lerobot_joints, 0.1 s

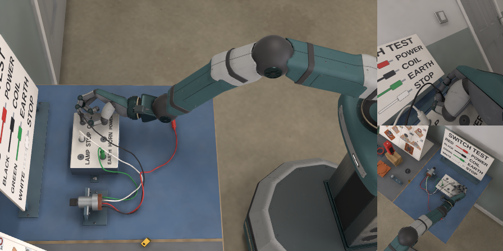R joints 13 67 77 -46 76, 845 -148 933, 88 39 -26, 43 -90 11, 1, tips 18 34 107, 19 56 108, 7 44 66. Torso joints 647. Camera 773 669 2285, -14 -48 -87, -98 17 6
{"j1.pos": 13.3, "j2.pos": 67.4, "j3.pos": 76.6, "j4.pos": -46.0, "j5.pos": 76.0, "grip.pos": 1, "thumb_x.pos": 18.0, "thumb_y.pos": 33.8, "thumb_z.pos": 106.7, "index_x.pos": 18.6, "index_y.pos": 55.8, "index_z.pos": 107.9, "middle_x.pos": 6.9, "middle_y.pos": 43.8, "middle_z.pos": 66.5, "t1.pos": 647.0}

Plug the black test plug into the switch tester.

{"j1.pos": 13.3, "j2.pos": 67.5, "j3.pos": 76.6, "j4.pos": -46.1, "j5.pos": 76.0, "grip.pos": 0, "thumb_x.pos": 19.0, "thumb_y.pos": 42.8, "thumb_z.pos": 102.7, "index_x.pos": 20.5, "index_y.pos": 47.9, "index_z.pos": 103.0, "middle_x.pos": 6.9, "middle_y.pos": 44.8, "middle_z.pos": 64.5, "t1.pos": 647.0}
